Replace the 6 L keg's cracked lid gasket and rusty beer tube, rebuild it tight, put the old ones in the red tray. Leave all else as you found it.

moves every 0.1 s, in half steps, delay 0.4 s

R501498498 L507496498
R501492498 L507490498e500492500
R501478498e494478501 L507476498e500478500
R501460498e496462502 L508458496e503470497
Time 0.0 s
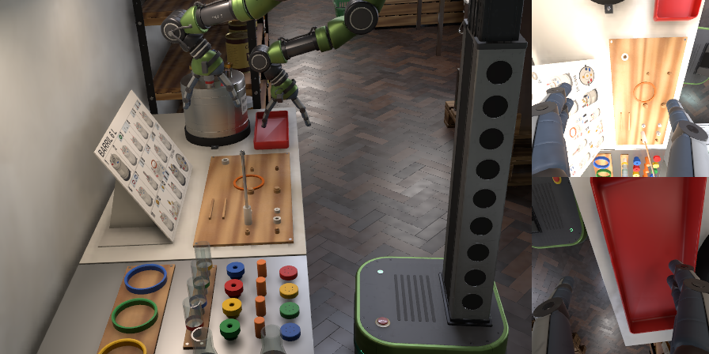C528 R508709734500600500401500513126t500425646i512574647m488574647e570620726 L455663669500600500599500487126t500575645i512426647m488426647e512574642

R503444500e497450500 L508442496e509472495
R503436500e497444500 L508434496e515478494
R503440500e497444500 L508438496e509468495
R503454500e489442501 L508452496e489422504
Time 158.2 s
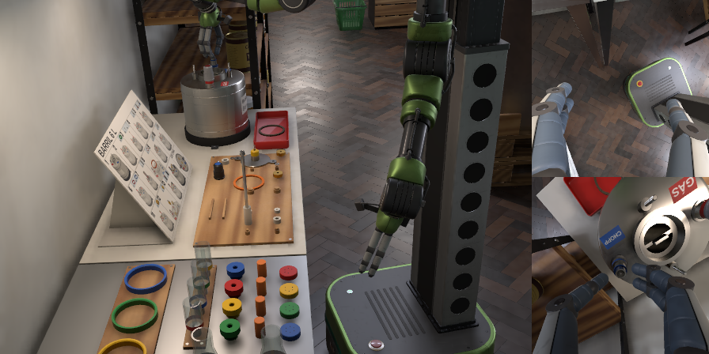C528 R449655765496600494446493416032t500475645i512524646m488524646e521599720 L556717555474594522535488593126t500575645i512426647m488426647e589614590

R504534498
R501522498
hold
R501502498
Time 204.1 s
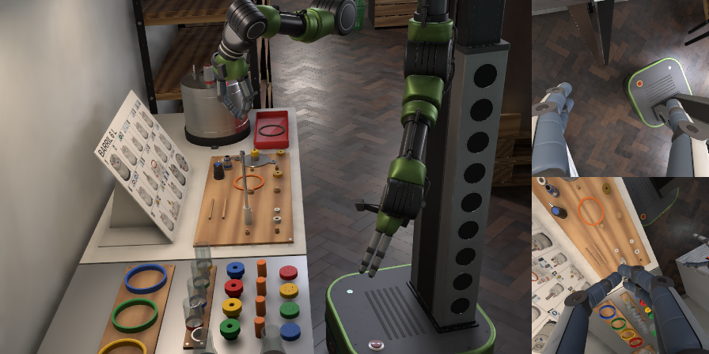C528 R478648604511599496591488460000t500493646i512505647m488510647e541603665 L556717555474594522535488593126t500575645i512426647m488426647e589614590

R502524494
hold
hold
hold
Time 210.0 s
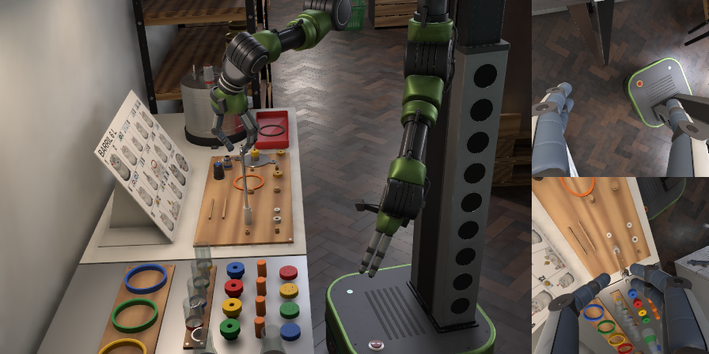C528 R477662593511599496593488466027t500478645i512521646m488521646e538599659 L556717555474594522535488593126t500575645i512426647m488426647e589614590

R502474504500502500500
R501450508500504500500t500504499i500498500m500497500
R501422527500508500500t500502500m500498500
R503412554502510501500t500502500
R503420588502514501500
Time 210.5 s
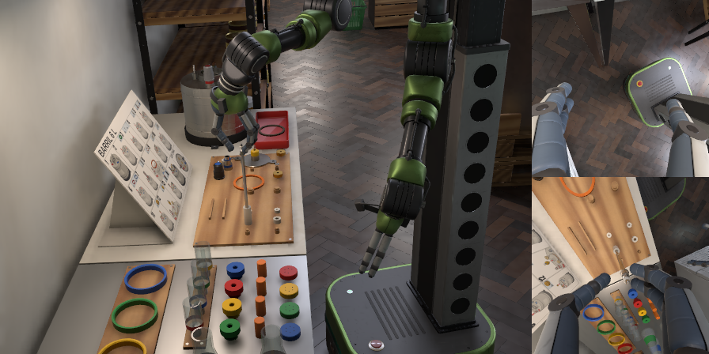C528 R477662593511599496593488466027t500478645i512521646m488521646e538599659 L556717555474594522535488593126t500575645i512426647m488426647e589614590

R503436613502514501500t500502500i500498500m500498500
R504460632503514500500t500500501i500500501m500500501
R503478639503514500500t500499500m500500501
R502490643503514500500t500499500m500501500
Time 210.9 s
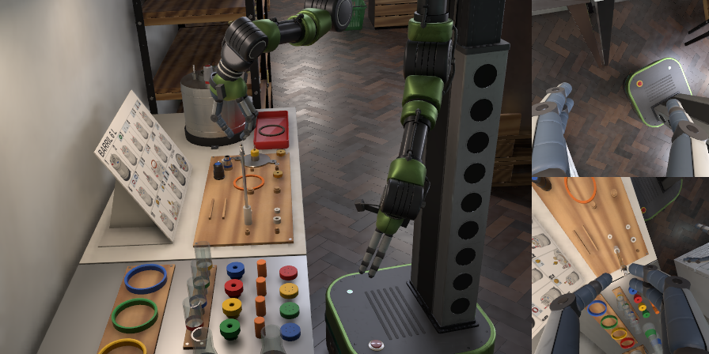C528 R477651597511599495592488462023t500480645i512520646m488519646e540602663 L556717555474594523535488593126t500575645i512426647m488426647e589614590

R504494645502514501500
R504494645502514501500
R504494645502514501500
R504494645502514501500
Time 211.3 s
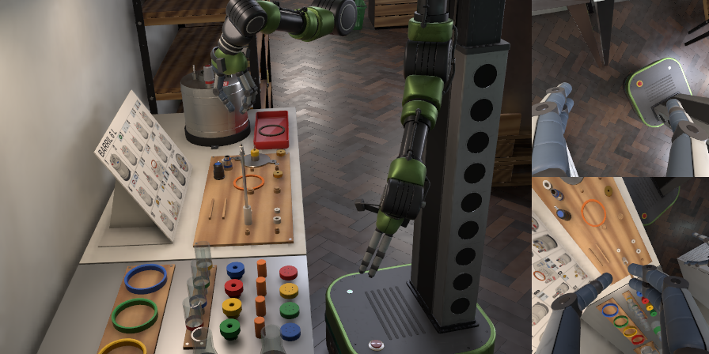C528 R477644618510599495588489455022t500480646i512519647m488519647e545608676 L556717555474594522535488593126t500575645i512426647m488426647e589614590

R502496643502512501500
R502496643502512501500
R503496642503514500500
R502496643503514500500
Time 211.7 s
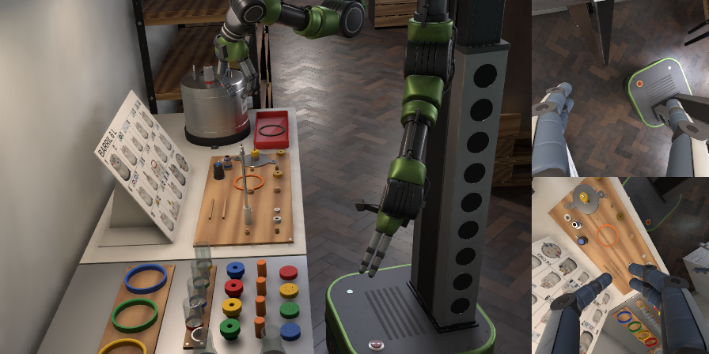C528 R477643641509599495585490448023t500480645i512520647m488519647e552612688 L556717555474594522535488593126t500575645i512426647m488426647e589614590

R502496643502514501500
R499494644503514503500
R495494643503514503500
R491494642503516503500
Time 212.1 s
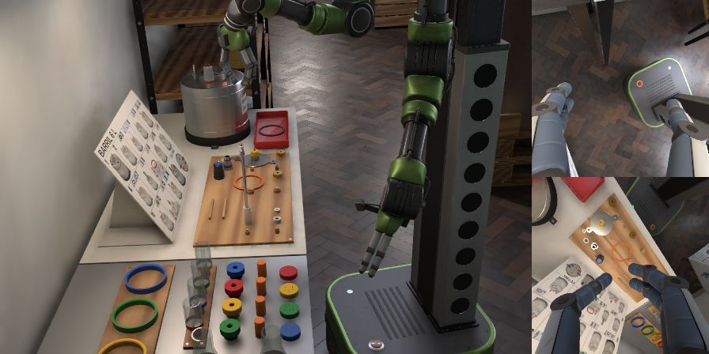C528 R477643661508600494581490442023t500480645i512520647m488519647e558614694 L556717555474594522535488593126t500575645i512426647m488426647e589614590

R486494641503516503500
R481494641503518503500
R475494639504518501500
R467492638504520501500
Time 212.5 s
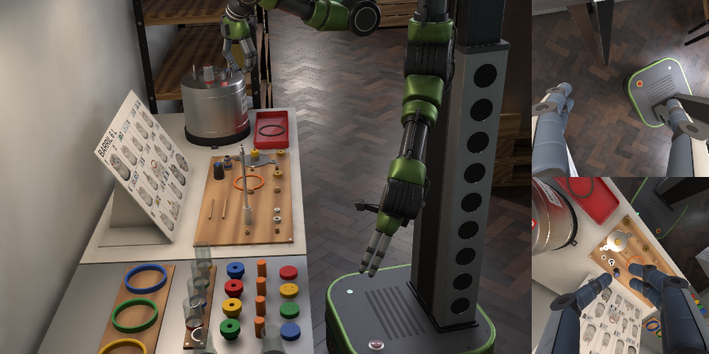C528 R477642684507600494576491436023t500480645i512520647m488519647e564614699 L556717555474594522535488593126t500575645i512426647m488426647e589614590

R463492637503520503500
R459490637503522503500
R454490636503522503500
R450490632503522503500
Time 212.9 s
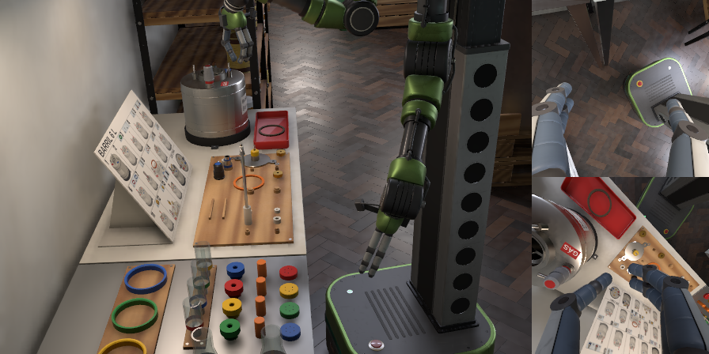C528 R473641710506600495569492428023t500480645i512520647m488519647e562614701 L556717555474594522535488593126t500575645i512426647m488426647e589614590

R445492631503522503500
R444492630503524503500
R445496628503524503500
R447516622503524503500
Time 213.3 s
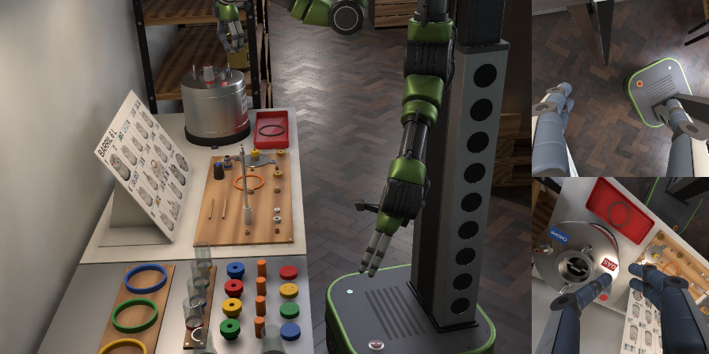C528 R466640732505600495560493420023t500480645i512520647m488519647e551613704 L556717555474594522535488593126t500575645i512426647m488426647e589614590

R452540610503524503500
R466564580503520503500
R480574550503516503500
R492568522
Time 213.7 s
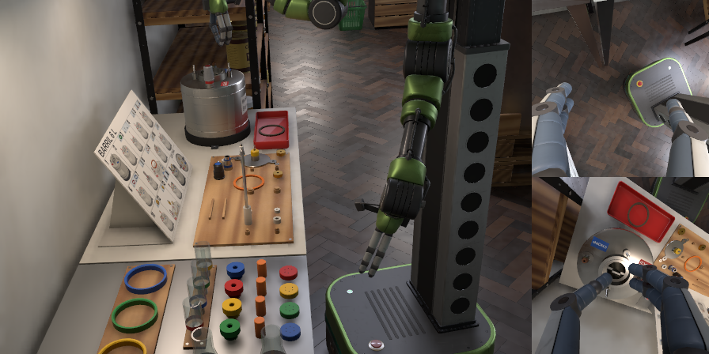C528 R456639753503600495549494413023t500480645i512520647m488519647e538609712 L556717555474594522535488593126t500575645i512426647m488426647e589614590

R501552506502506501500
R503530500
hold
hold
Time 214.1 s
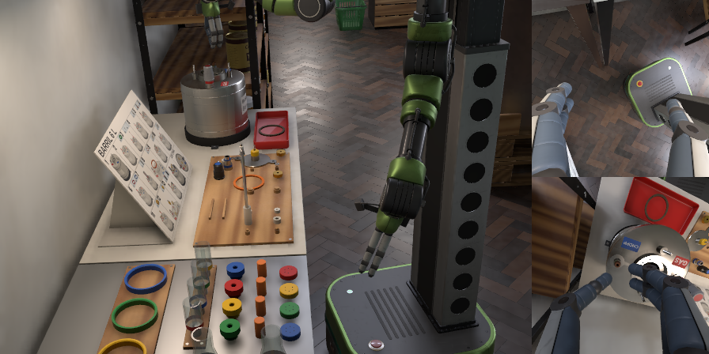C528 R450649766502600496539496408023t500480645i512520647m488519647e534606716 L556717556474594522535488593126t500575645i512426647m488426647e589614590

hold
hold
hold
hold
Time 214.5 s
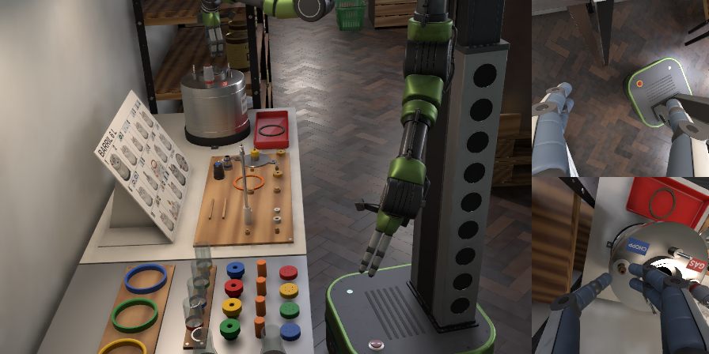C528 R450654767502600496537496407023t500480645i512520647m488519647e534606716 L556717555474594522535488593126t500575645i512426647m488426647e589614590

hold
hold
R503498497
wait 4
R503508497
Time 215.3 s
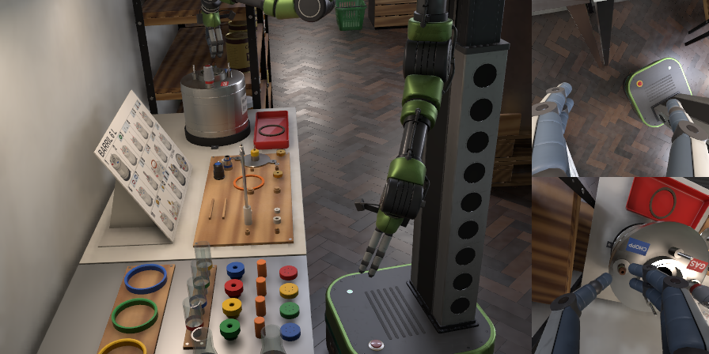C528 R450655767502600496537496407023t500480645i512520647m488519647e534607716 L556717555474594522535488593126t500575645i512426647m488426647e589614590

R503520497
R503532497
R503538500
R503532500
R503524500
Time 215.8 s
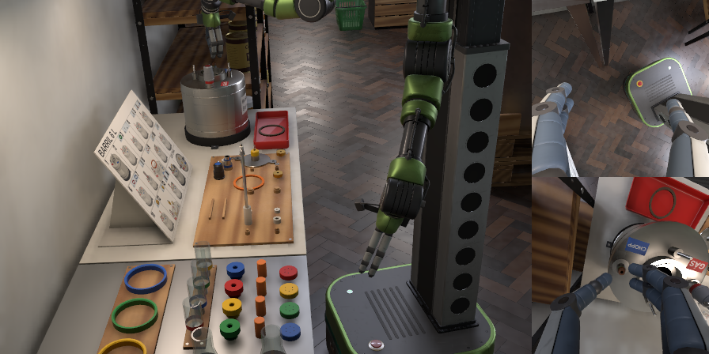C528 R450655766502600496537496407023t500480645i512520647m488519647e534607716 L556717555474594522535488593126t500575645i512426647m488426647e589614590

hold
hold
hold
hold
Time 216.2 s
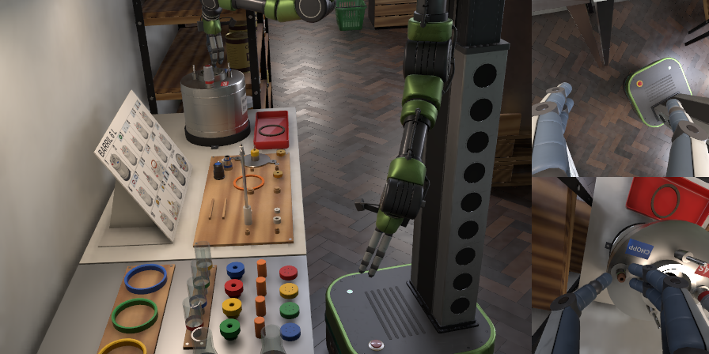C528 R450661766502600496537496407023t500480645i512520647m488519647e535607716 L556717555474594522535488593126t500575645i512426647m488426647e589614590

Rt500505500i500494499m500495500
hold
Ri500494500m500495500
Rt500505500i500495500m500495500
Rt500505500i500495500m500495500
Rt500505500i500495500m500495500
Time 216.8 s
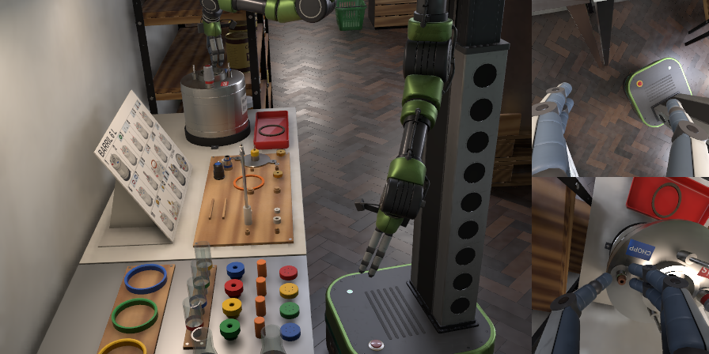C528 R450662766502600496537496407019t500482645i512517647m488518647e535607716 L556717555474594522535488593126t500575645i512426647m488426647e589614590

Rt500505500i500495500m500495500
Rt500499500i500495500m500499500
Rt500501500i500499500m500498499
Rt500504498i500498499m500495498
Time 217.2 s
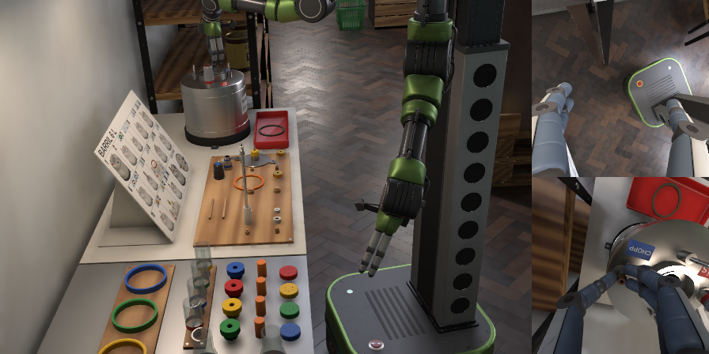C528 R450662766502600496537496407007t500488645i512511647m488512647e535607716 L556717555474594522535488593126t500575645i512426647m488426647e589614590

Rt500507497i500498498m500494497
Rt500505498m500495498
Rt500505498m500494498
Rt500504499
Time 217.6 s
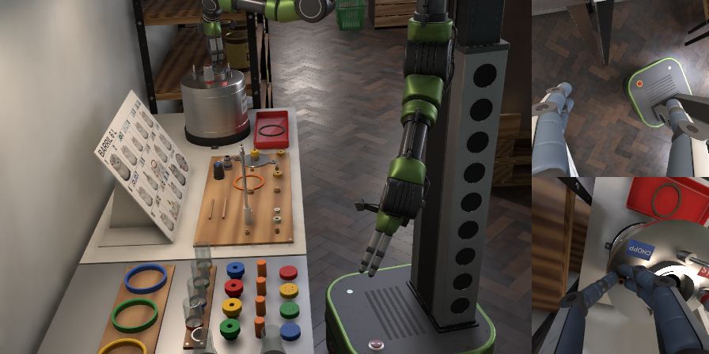C528 R450662766502600496537496407004t500488646i512507647m488512647e535607716 L556717555474594522535488593126t500575645i512426647m488426647e589614590

hold
hold
R501494498
R501488498m500493497
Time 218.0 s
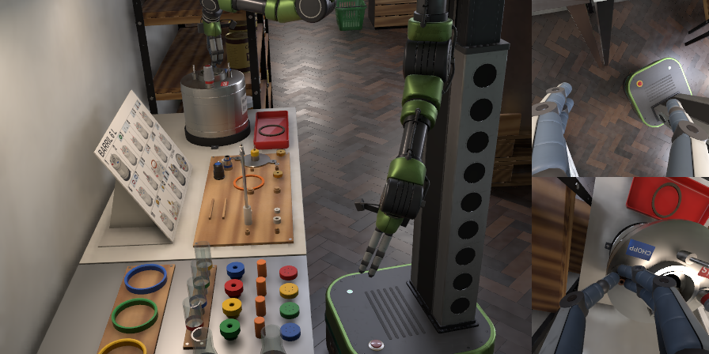C528 R450662766502600496537496407001t500490645i512505645m488512647e535607716 L556717555474594522535488593126t500575645i512426647m488426647e589614590

R501474498i500499500
R503460500t500504498
R503438500
R503416500
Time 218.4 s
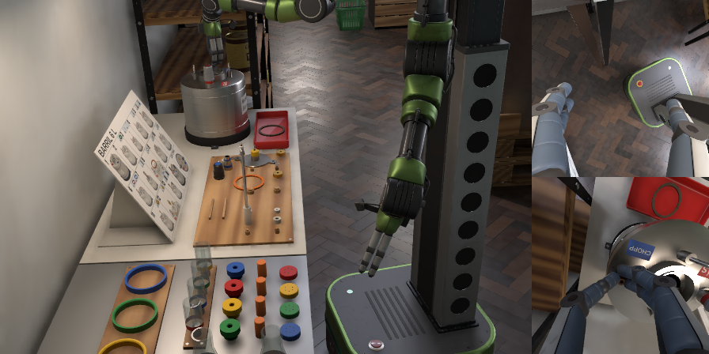C528 R450662766502600496537496407001t500490645i512505645m488512647e535607716 L556717555474594522535488593126t500575645i512426647m488426647e589614590

R503390500
R503372500
R503360500
R503356500
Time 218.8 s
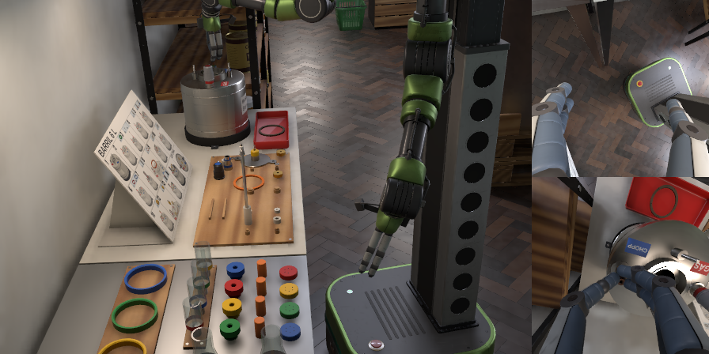C528 R450657766501600497537496407000t500490645i512504645m488511647e535607716 L556717555474594522535488593126t500575645i512426647m488426647e589614590

R503364500
R503378500
R503394500
R501410498
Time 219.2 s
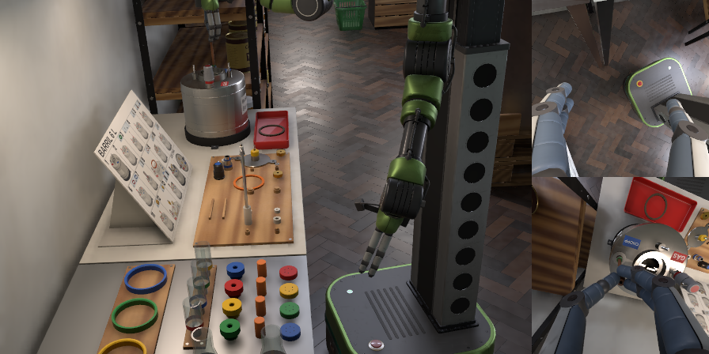C528 R450638766501600497537497407000t500491645i512504645m488511647e532605717 L556717555474594522535488593126t500575645i512426647m488426647e589614590

R501426498
R501442498t500502500i500502501m500494499
R503462500t500501500m500495499
hold
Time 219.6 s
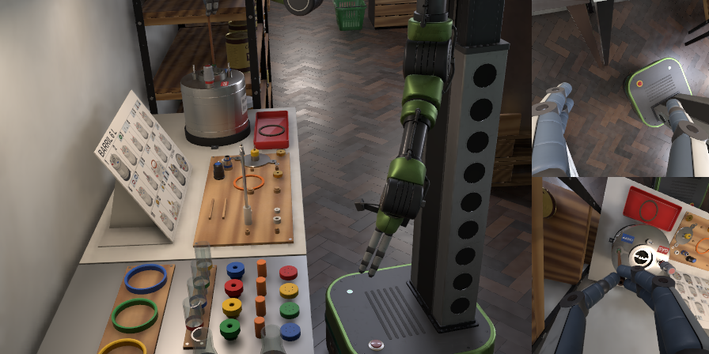C528 R450615766501600497537496407000t500491645i512504645m488511647e524601721 L556717555474594522535488593126t500575645i512426647m488426647e589614590

Rt500503499m500495498
hold
hold
R520498501500498500500
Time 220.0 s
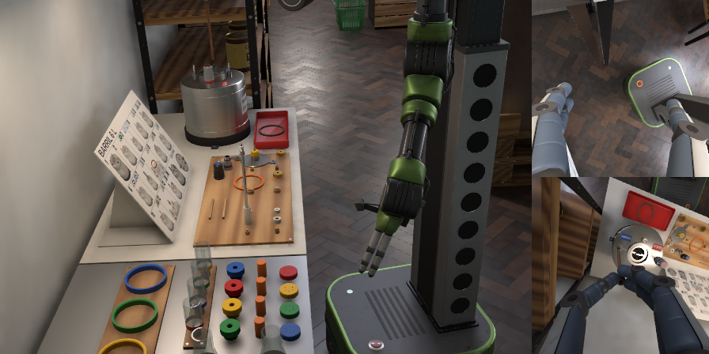C528 R450607766501600497537496407001t500490645i512505645m488511647e521599722 L556717555474594522535488593126t500575645i512426647m488426647e589614590

R540498502
R570500503500496500500
R594504504502494501500
R614512505502492501500
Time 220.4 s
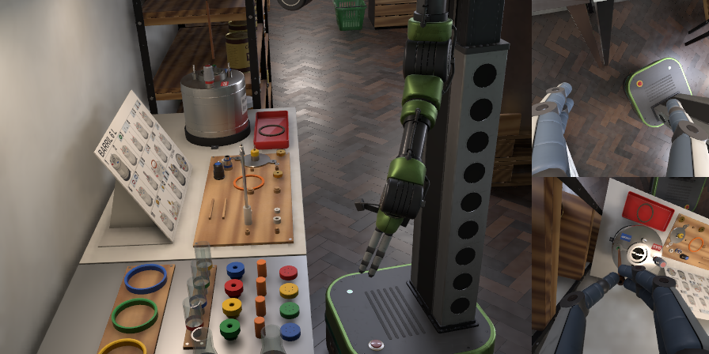C528 R450606766502600496537496407001t500490645i512506646m488511647e521599722 L556717555474594522535488593126t500575645i512426647m488426647e589614590

R624524506500490500500
R624542503500488500500
R618560501500488500500
R607580499503488500500
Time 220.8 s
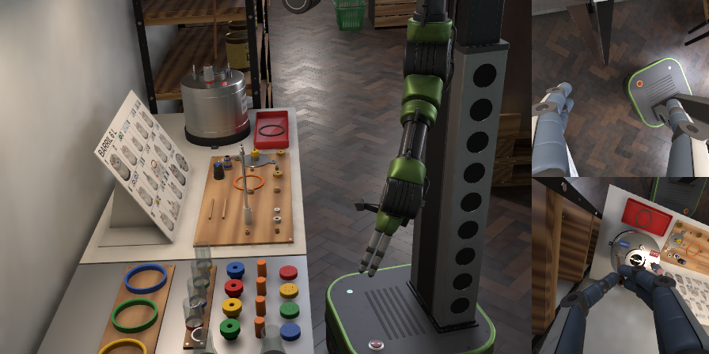C528 R461607767501600497540497408001t500490645i512506646m488511647e530604721 L556717555474594522535488593126t500575645i512426647m488426647e589614590

R595594497503490500500
R583606496504490501500
R572614494503490503500
R561620495503492503500
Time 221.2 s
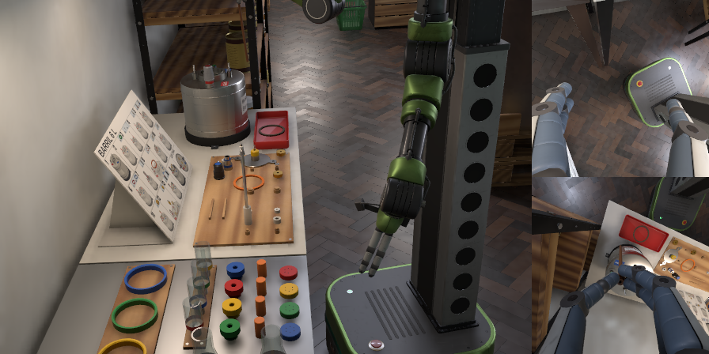C528 R480614767501600497545497411001t500490645i512506646m488511647e547611715 L556717556474594522535488593126t500575645i512426647m488426647e589614590

R551622495502494501500
R538614497502496501500
R525600497
R513576500
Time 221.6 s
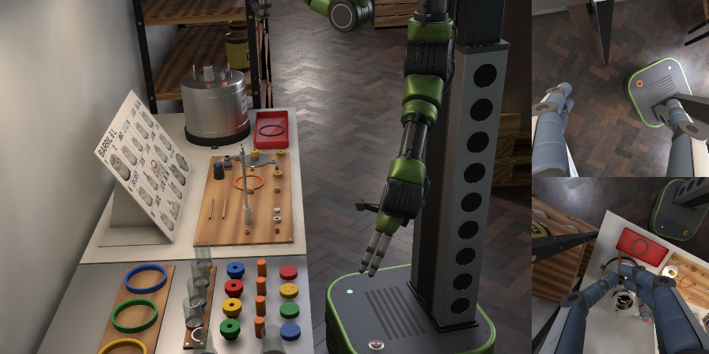C528 R493631767500600499550499414001t500490645i512506646m488511647e565614703 L556717555474594522535488593126t500575645i512426647m488426647e589614590

R506552499
R503528500
R503512500
hold
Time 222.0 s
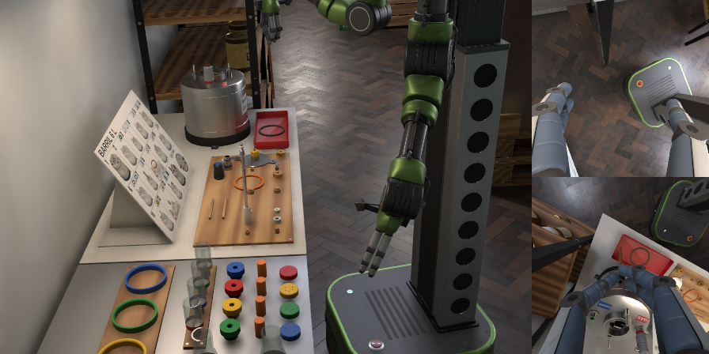C528 R499650766500600500553500415001t500490645i512506646m488511647e572614697 L556717555474594522535488593126t500575645i512426647m488426647e589614590

hold
hold
hold
hold
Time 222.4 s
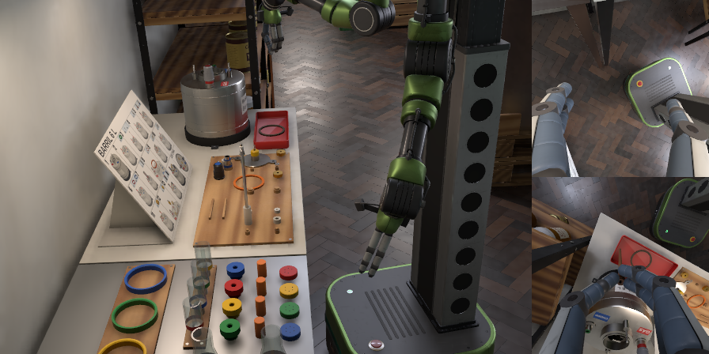C528 R499655766500600500552500415001t500490645i512506646m488511647e573614696 L556717555474594522535488593126t500575645i512426647m488426647e589614590

R502510501
R502524501
R502540501
R500546500
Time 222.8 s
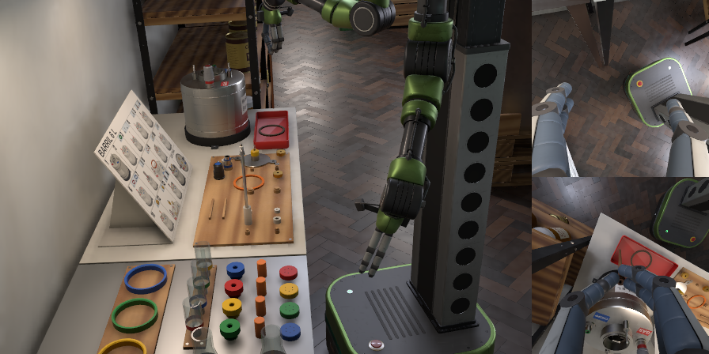C528 R499655766500600500552500415001t500490645i512506646m488511647e573614696 L556717555474594522535488593126t500575645i512426647m488426647e589614590

R500542500
R500532500502498501500
R502520488507498501500
R502510476513496500500
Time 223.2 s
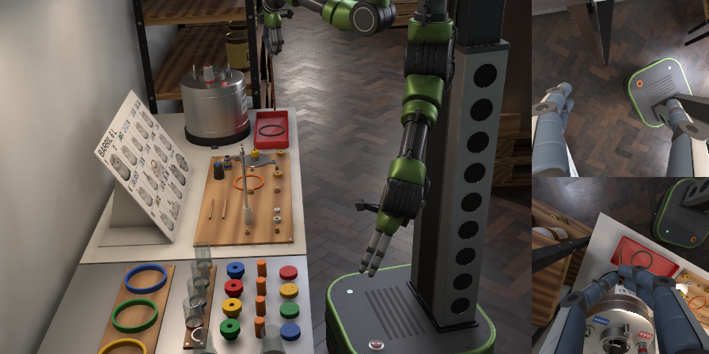C528 R499659766500600500553500415001t500490645i512506646m488511647e574614696 L556717555474594522535488593126t500575645i512426647m488426647e589614590

R503506456521492499500
R501506442530486498500
R503508430535482498500
R502512424539478496500
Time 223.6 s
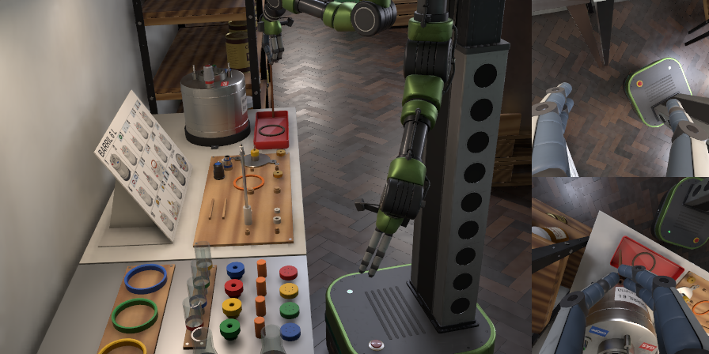C528 R499664766500600502553501415001t500490645i512506646m488511647e576614695 L556717555474594522535488593126t500575645i512426647m488426647e589614590

R502516424541476494500
R502520427539472493500
R500526430539472490500m500495498
R500530433537472489500t500504499i500499500m500494498
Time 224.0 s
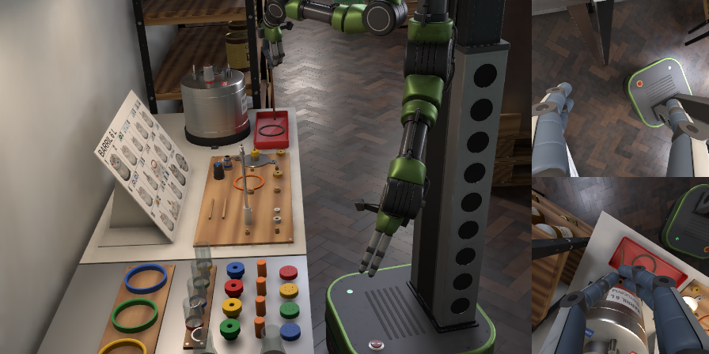C528 R499665757501598518559514421001t500490645i512506646m488511647e587612691 L556717555474594522535488593126t500575645i512426647m488426647e589614590

R500534436537472486500t500504498
R501536439535470485500
R501538442535470482500t500502499i500501500m500495498
R500540443534472481500i500501500
